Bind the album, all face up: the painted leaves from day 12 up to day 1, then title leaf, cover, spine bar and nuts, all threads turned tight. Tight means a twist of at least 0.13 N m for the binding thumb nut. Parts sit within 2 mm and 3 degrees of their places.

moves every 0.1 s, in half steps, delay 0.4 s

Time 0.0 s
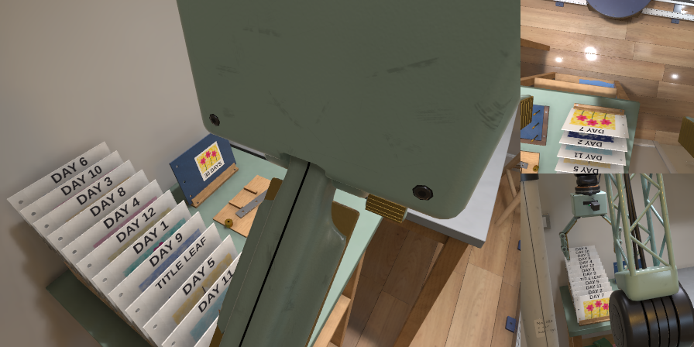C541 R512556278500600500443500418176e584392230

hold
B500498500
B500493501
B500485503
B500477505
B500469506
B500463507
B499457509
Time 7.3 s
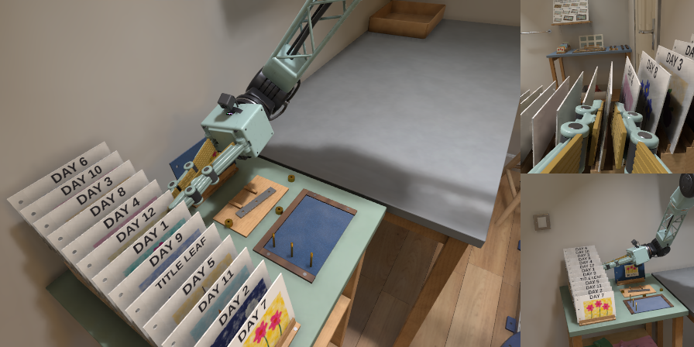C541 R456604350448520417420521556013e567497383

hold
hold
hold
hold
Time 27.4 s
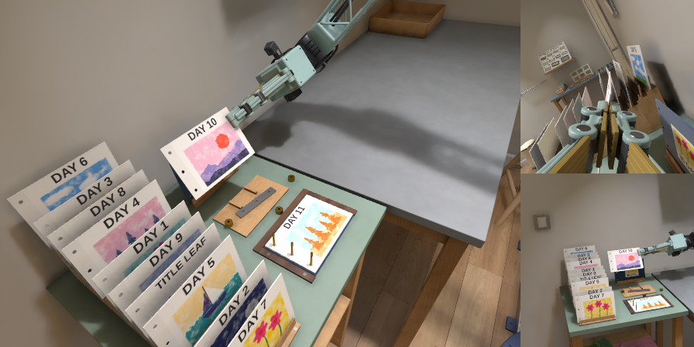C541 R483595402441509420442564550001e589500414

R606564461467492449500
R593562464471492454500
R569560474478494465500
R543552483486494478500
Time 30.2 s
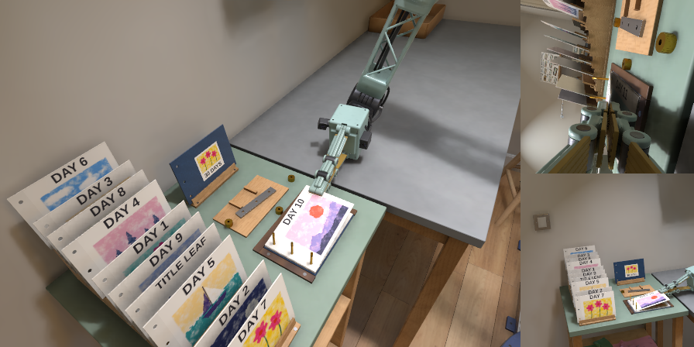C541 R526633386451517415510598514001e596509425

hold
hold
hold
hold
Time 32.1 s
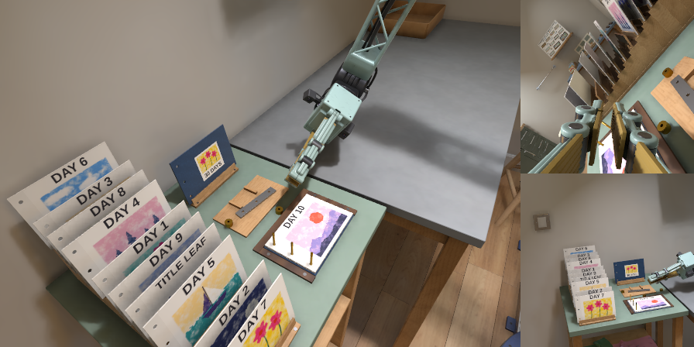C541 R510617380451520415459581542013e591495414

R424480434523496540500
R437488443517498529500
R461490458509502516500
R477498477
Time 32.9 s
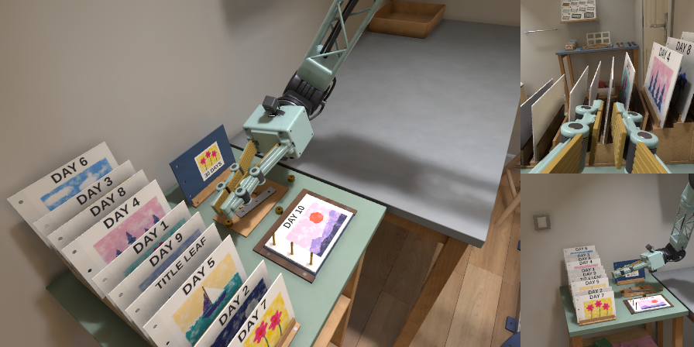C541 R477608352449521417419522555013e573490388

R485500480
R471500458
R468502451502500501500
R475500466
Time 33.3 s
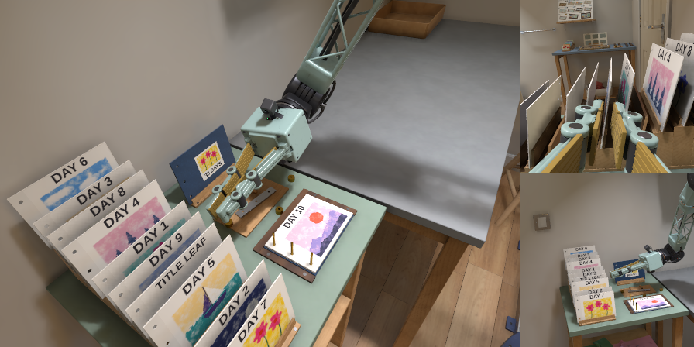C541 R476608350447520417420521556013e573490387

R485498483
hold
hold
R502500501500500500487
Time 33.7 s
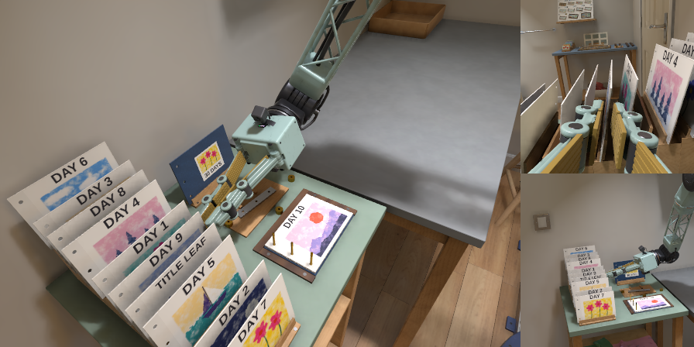C541 R471608343448520417420521556013e569490382

hold
hold
hold
hold
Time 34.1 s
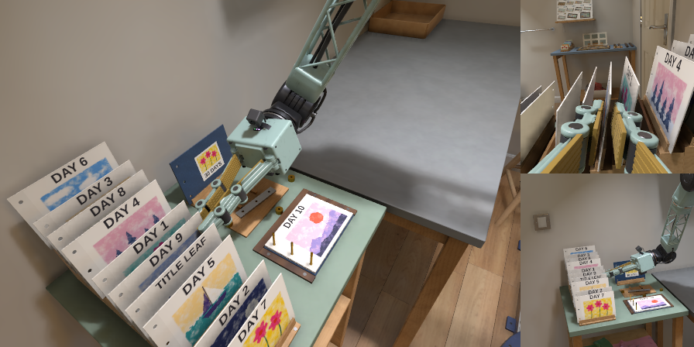C541 R469608341447521418420521556013e569490381

hold
hold
hold
R505490513
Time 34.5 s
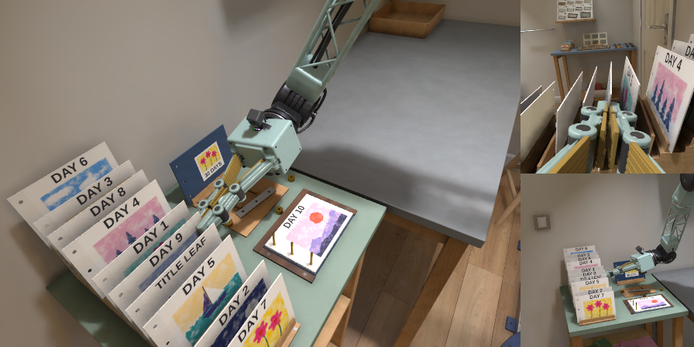C541 R469608341448521417420521556001e568490381

R514478529
R531470558
R547470580
R562472601
R569474608
R571478609498498499500
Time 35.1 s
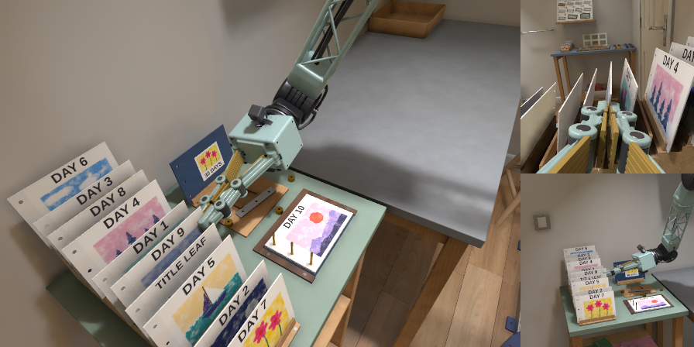C541 R471606344447520417420521556001e570489382

R569482601496498495500
R566494581489498485500
R560506558482500473500
R553522532474500460500
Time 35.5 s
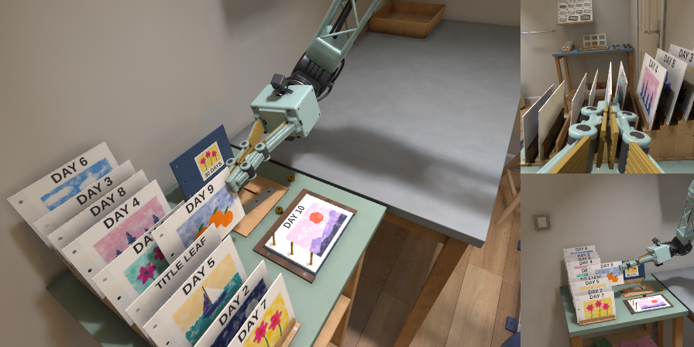C541 R485599367447521418420521557001e584483399

R551532513468500451500
R550538505466502447500
R551538503466500447500
R550538505469500447500
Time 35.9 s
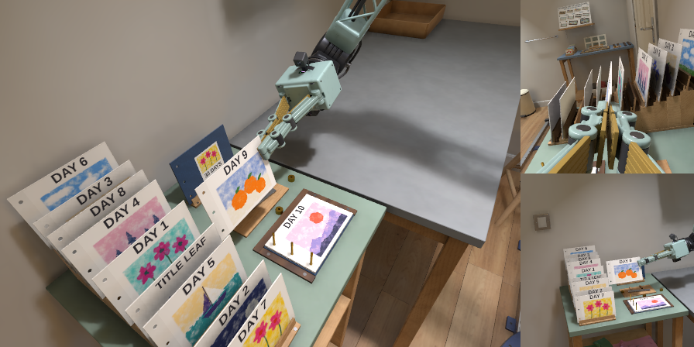C541 R497598382449521417424534555001e591484407

R549540507467500446500
R550538505466500447500
R548538504467502449500
R545538504470502452500
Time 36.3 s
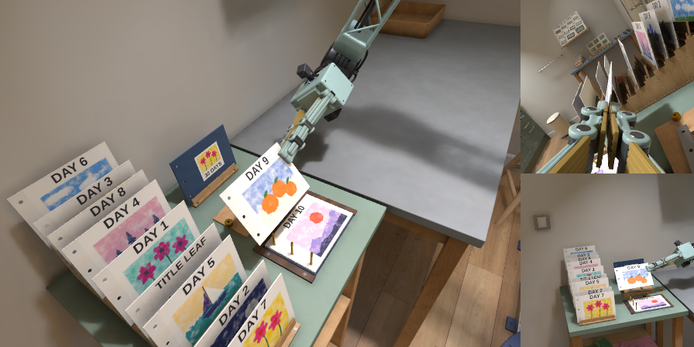C541 R508605384454518413445571543001e593491413

R541540504472500456500
R528542502480500469500
R516540501488498482500
R507532500
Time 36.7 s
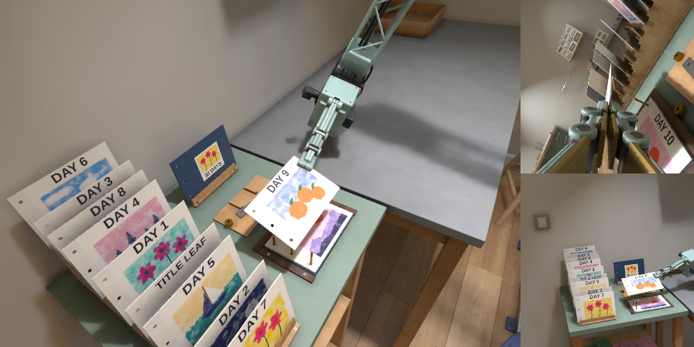C541 R520615385459512409484597520001e595503421

R502522501499500497500
R500510500
hold
hold
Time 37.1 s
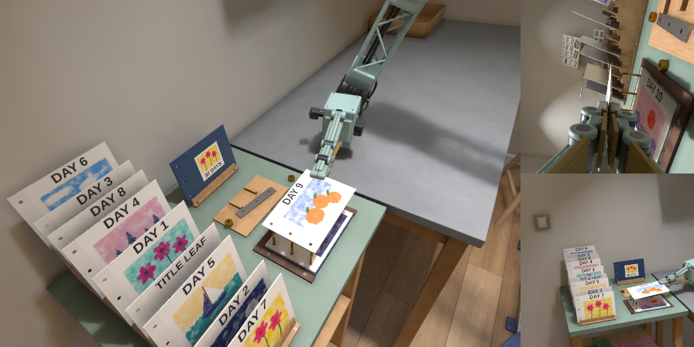C541 R526622386461508408504600507001e595511424

hold
R500504500
R500508500
R500512500
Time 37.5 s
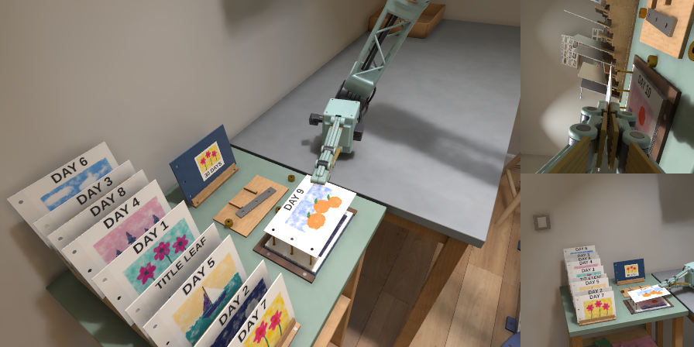C541 R526626386461508408505600506001e595514424

R500512500
R500512500
R500512500501500498500
R498516499505500496500
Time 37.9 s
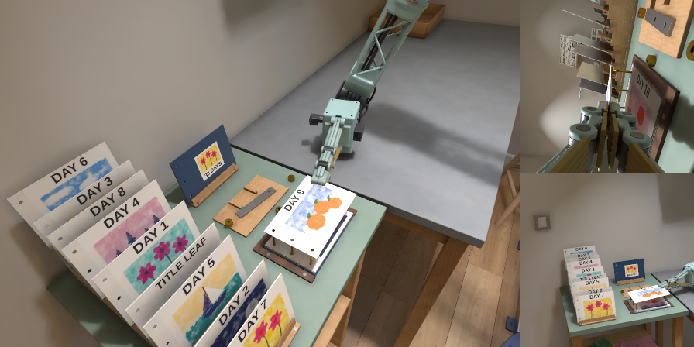C541 R526626386462508408505600507001e595514424

R499520497511500495500
R499518497512500493500
R498514499509500494500
R498508499505500496500
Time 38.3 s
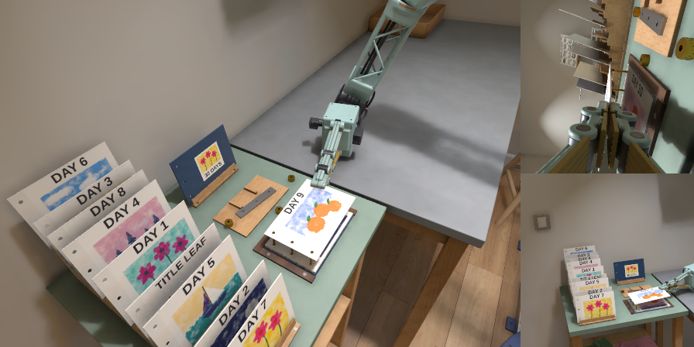C541 R526629386462508408505600506001e594517424

R500504500
hold
hold
R500500500500500500515
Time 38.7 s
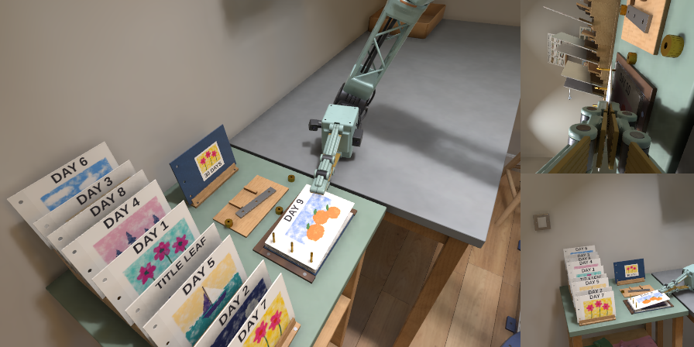C541 R526633385462515409509599512001e594515424

hold
hold
hold
hold
hold
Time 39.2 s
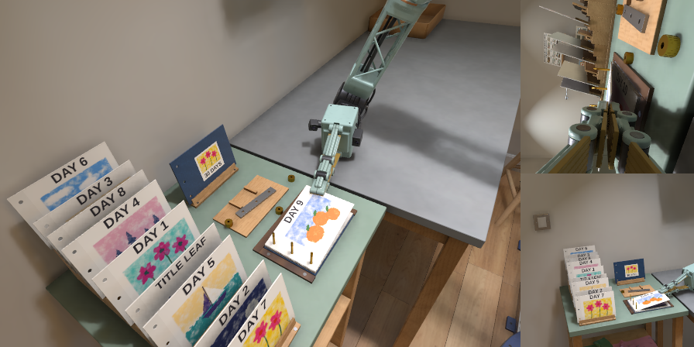C541 R526633385462516409510599513001e594514423

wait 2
R506500509
R512496521
R512484532503500507500
R503468538507498515492
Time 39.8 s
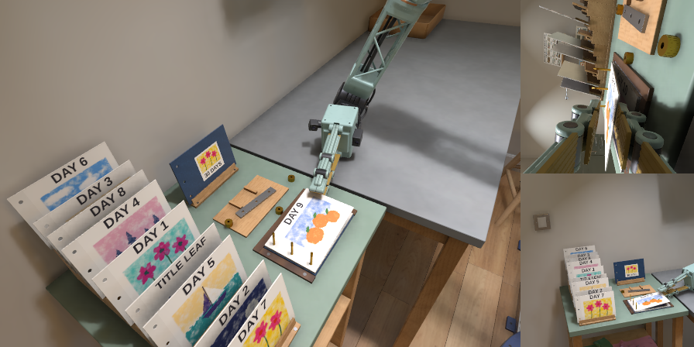C541 R526633385462516409509599513021e594514424

R476452532515496525500
R446440519521496534500
R413442496524496543500
R394452478526496547500
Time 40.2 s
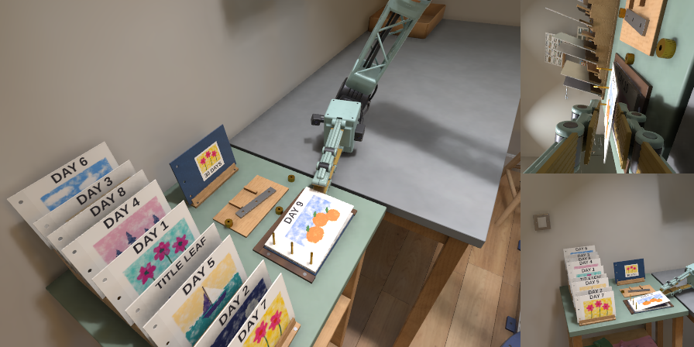C541 R528631391461516409506599515021e596514426

R382460467527498550500
R381460462525498551500
R381462462525500551500
R380462463525500551500
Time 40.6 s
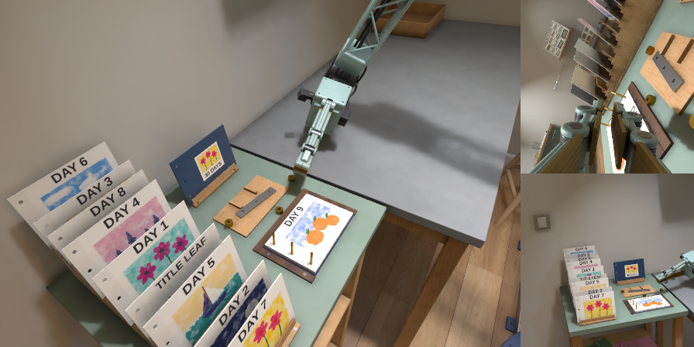C541 R514619393460520410479593530013e595506422

R380460463525502551500
R380464463527502550500
R383464461525502549500
R389468460522502546500
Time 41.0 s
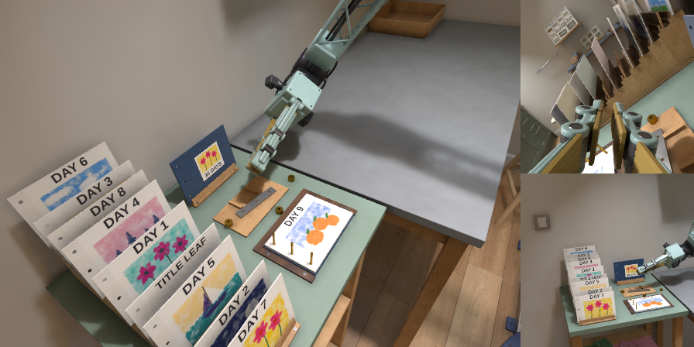C541 R488610385457522413446571545013e585503410

R405476459517504538500
R427482462511506527500
R453490470504506515500
R476498479501506506500
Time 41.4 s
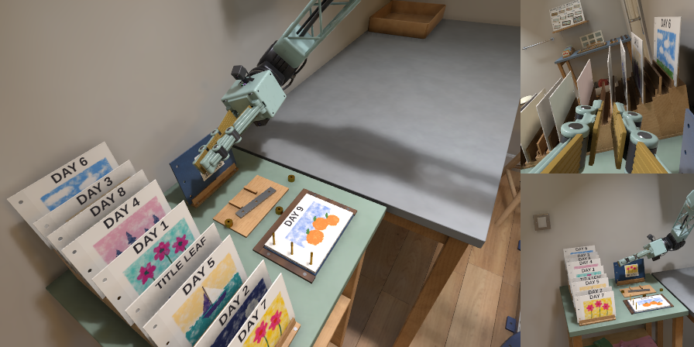C541 R463602377452522415424538553013e576504399

R492500490
hold
hold
hold
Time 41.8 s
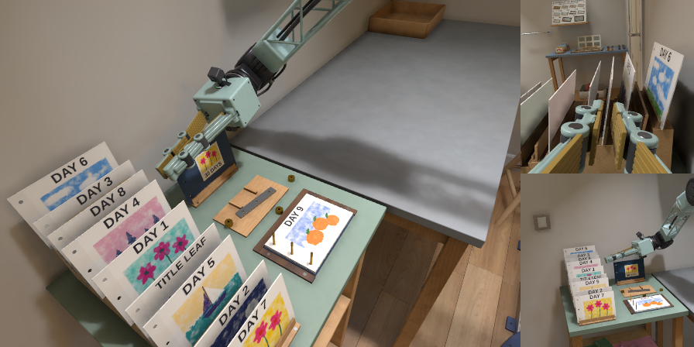C541 R449599370449521416419521555013e569507392

R484500477
R471500458
R468502451
R475500466
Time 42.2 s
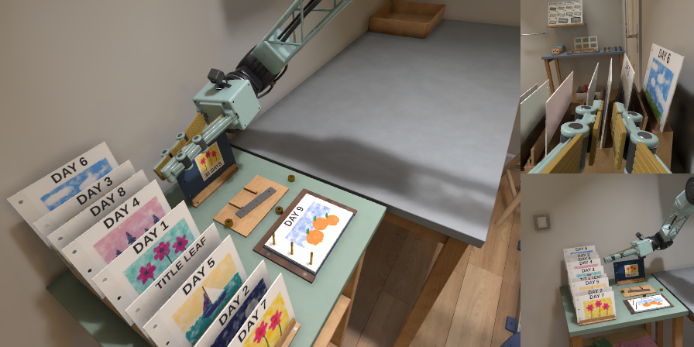C541 R449599369447520417420521556013e569505391

R486500481
hold
hold
R501500503500500500487
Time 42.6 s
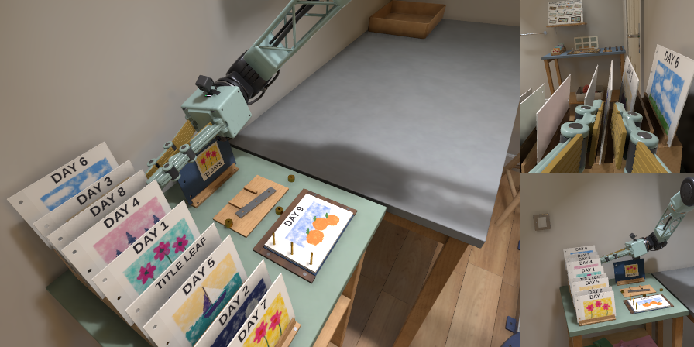C541 R443599361448520417420521556013e566506386

R500500500
hold
hold
hold
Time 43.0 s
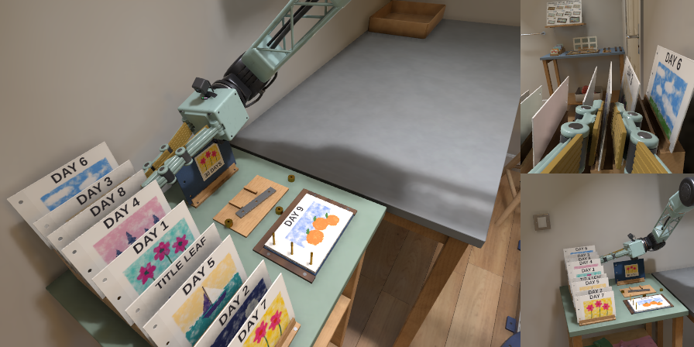C541 R442599360447520417420521556013e565506385

hold
hold
hold
R507488515
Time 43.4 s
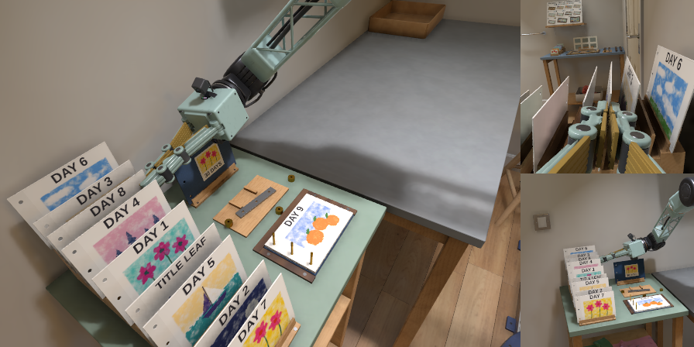C541 R442599360448520417420521556001e565506385

R515478532
R533470559
R548472579
R562472601
R569474608
R572478607498498499500
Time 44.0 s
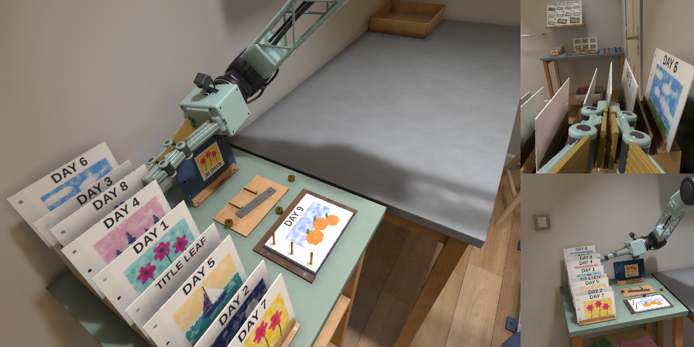C541 R444597363447520417420521556001e567505386

R573484599496498495500
R578500570490498483500
R584516540480498472500
R588534507474500460500
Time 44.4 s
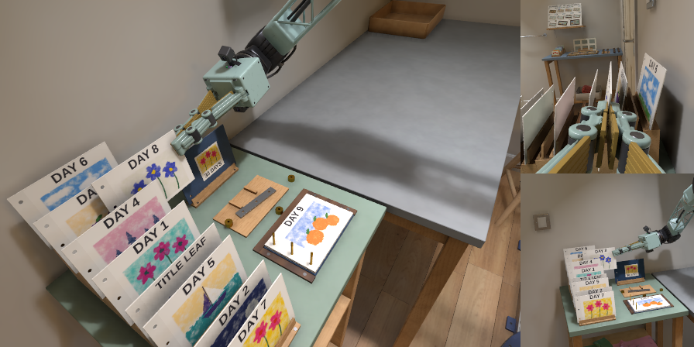C541 R456591383447521418420521557001e576500398

R592546486469500450500
R595550475467498446500
R595552475467496446500
R593552474467496446500
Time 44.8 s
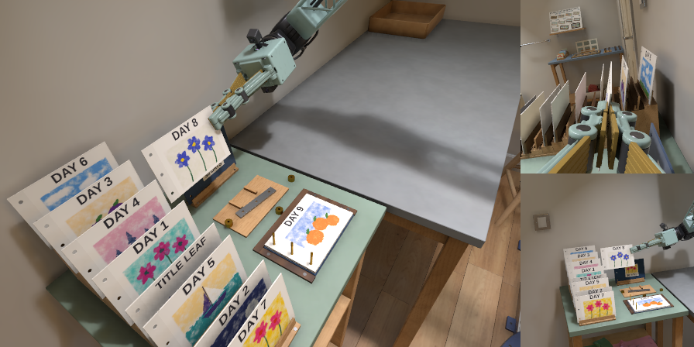C541 R473590398448520417424534555001e585498409

R593552474465496445500
R595552475465496445500
R593554474467496446500
R586554474469496450500
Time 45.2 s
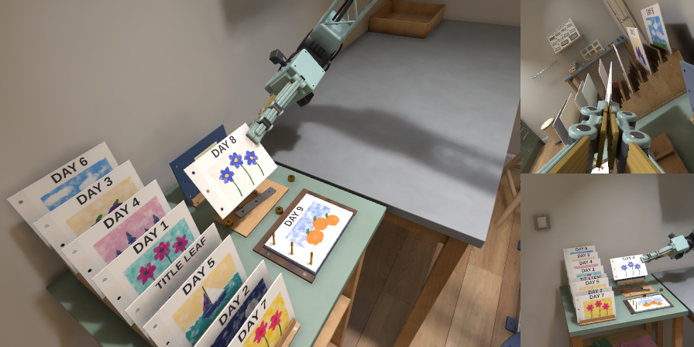C541 R493601395453518414446571544001e590497413

R575552479473496455500
R555550484481496468500
R534546489489496480500
R515536496494496491500
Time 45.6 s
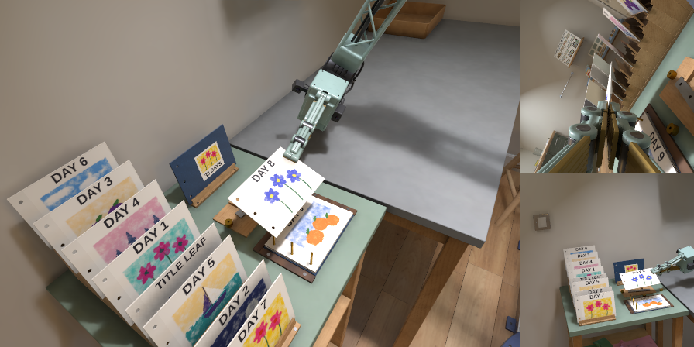C541 R513612389457513410480595523001e593502419

R504526498
hold
hold
R502500501
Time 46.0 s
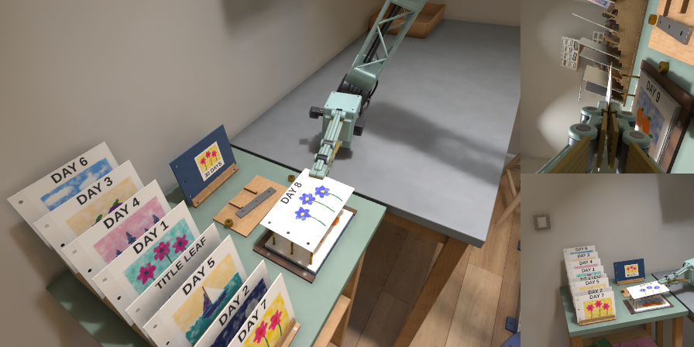C541 R525622386460508409504600508001e595510423

hold
R500502500
R500506500
R500508500
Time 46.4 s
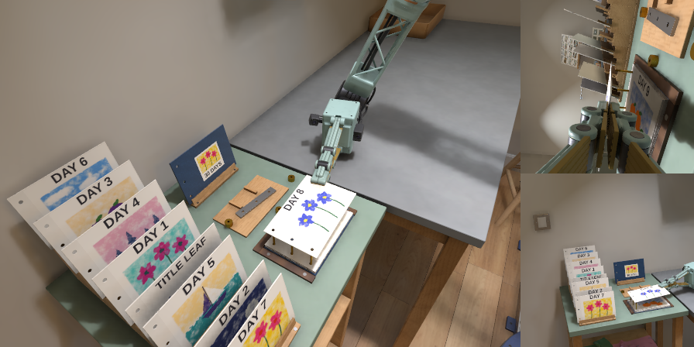C541 R526625385462508408505600506001e594513424

R502510501
R500510500
R500512500
R500512500501500498500
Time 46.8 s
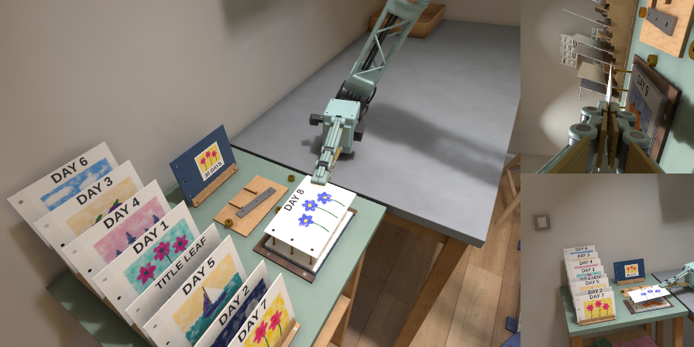C541 R526626385462508408505600507001e594514424

R500516500505502496500
R498518499511500495500
R498516499512500493500
R498514499509500494500
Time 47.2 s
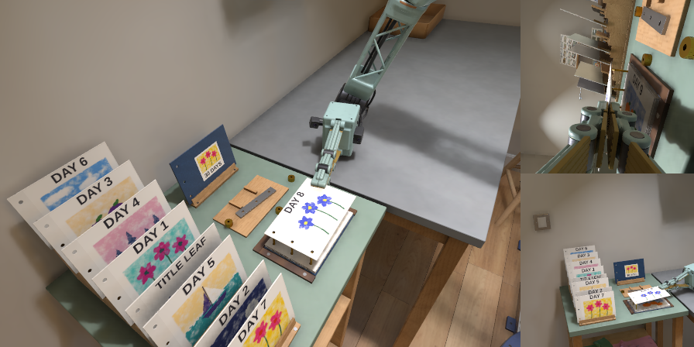C541 R526628386462508408505600506001e594516424

R498508499505500496500
hold
hold
hold
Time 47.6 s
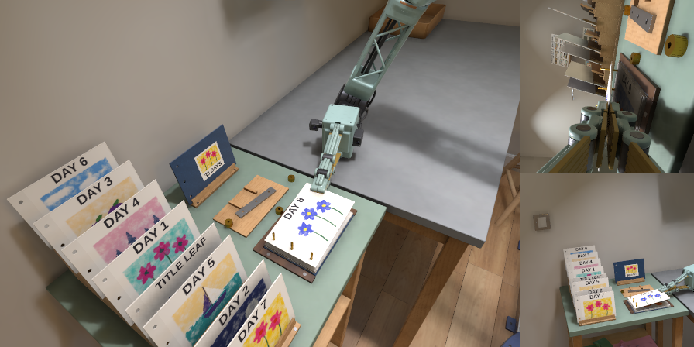C541 R526632385461513409508599511001e594515424

R503500499500500500515
hold
R500498500
hold
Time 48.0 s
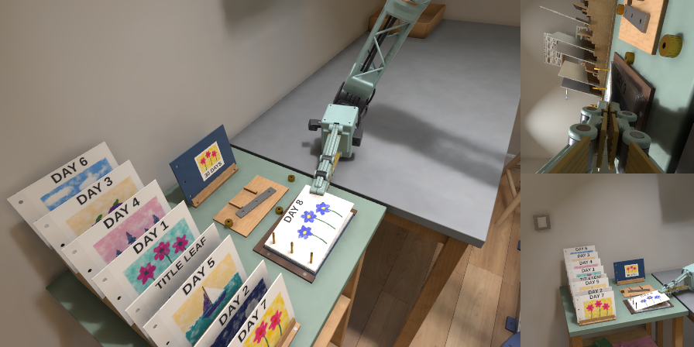C541 R526633385462516409510599513001e594514423

R500500500
hold
hold
hold
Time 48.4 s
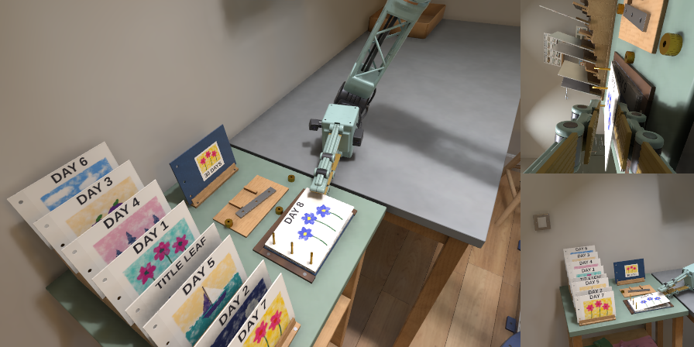C541 R526633385462516409510599513021e594514423

R508500510
R515496520502500501500
R524480526504500508500
R525462520509498518492
R517452490517496531500
R501452457524494543500
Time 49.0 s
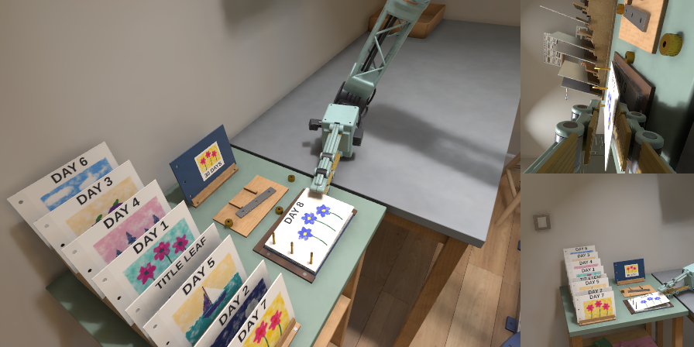C541 R526633386462516409510599513021e594514424

R481466422530494552500
R470484402531494553500
R466492390531492553500
R464494390530492555500
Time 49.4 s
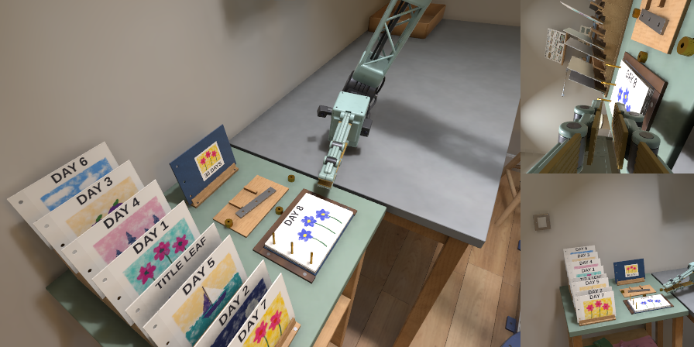C541 R531626389460517410496598521013e599505425

R462494389530492555500
R464496390532494556500
R464494390530494555500
R463496395528494551500
